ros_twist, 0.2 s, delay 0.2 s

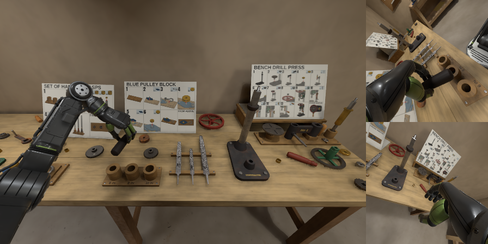R 296 -418 327, 0 0 -100, 96 -26 0, 48, tips 15 15 124, 21 78 125, 4 78 125, -12 79 122, -27 81 109. L 552 231 155, 8 0 -100, 9 100 0, 26, tips 14 -25 124, 23 -66 125, 6 -66 125, -10 -43 56, -22 -42 51. Base. Camera 110 -3 542, 82 -1 -57, -2 -100 0

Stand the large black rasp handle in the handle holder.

right_twist: {linear: {x: -0.003, y: -0.001, z: 0.000}, angular: {x: 0.00, y: 0.00, z: 0.00}}
right_gripper: {position: 0.048}
right_thumb: {thumb_x: 0.000, thumb_y: 0.000, thumb_z: 0.000}
right_index: {index_x: 0.000, index_y: 0.000, index_z: 0.000}
right_middle: {middle_x: 0.000, middle_y: 0.000, middle_z: 0.000}
right_ring: {ring_x: 0.000, ring_y: 0.000, ring_z: 0.000}
right_little: {little_x: 0.000, little_y: 0.000, little_z: 0.000}
left_twist: {linear: {x: -0.021, y: -0.030, z: 0.002}, angular: {x: -0.02, y: -0.42, z: 0.02}}
left_gripper: {position: 0.011}
left_thumb: {thumb_x: 0.000, thumb_y: 0.000, thumb_z: 0.000}
left_index: {index_x: 0.000, index_y: 0.000, index_z: 0.000}
left_middle: {middle_x: 0.000, middle_y: 0.000, middle_z: 0.000}
left_ring: {ring_x: 0.000, ring_y: 0.000, ring_z: 0.000}
left_little: {little_x: 0.000, little_y: 0.000, little_z: 0.000}
cmd_vel: {linear: {x: 0.000, y: 0.000}, angular: {z: 0.00}}
